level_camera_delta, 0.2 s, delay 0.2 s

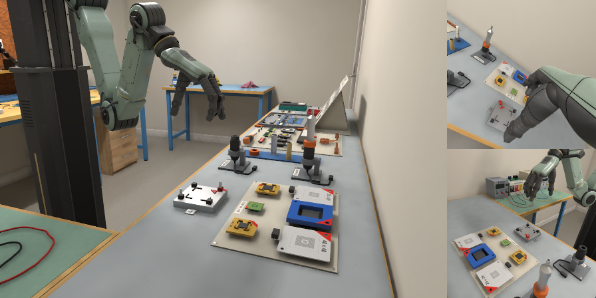R -68 148 802, 0 100 0, 93 0 -38, 106, tips 19 -13 148, 25 125 149, 5 100 146, -16 108 146. Base. Camera 381, 0 30 96, 100 0 0

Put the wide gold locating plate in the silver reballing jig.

R500500500500500500475t500500500i495500499m502453449r503440434
